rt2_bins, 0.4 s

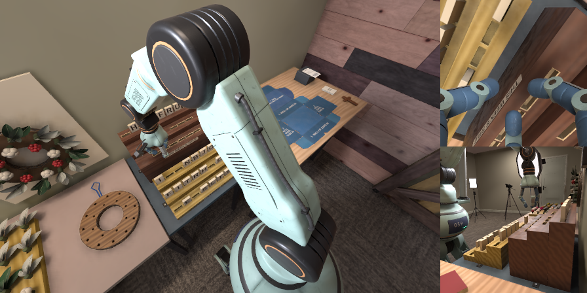R 499 98 208, 5 -1 -100, 100 3 5, 34, tips 0 -25 147, 21 13 146, -21 12 147. Base. Camera 29 164 790, 46 -37 -80, -63 -78 0

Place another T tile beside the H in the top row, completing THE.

0 69 114 88 129 134 124 195 128 128 128 128 128 128 128 128 128 128 128 128
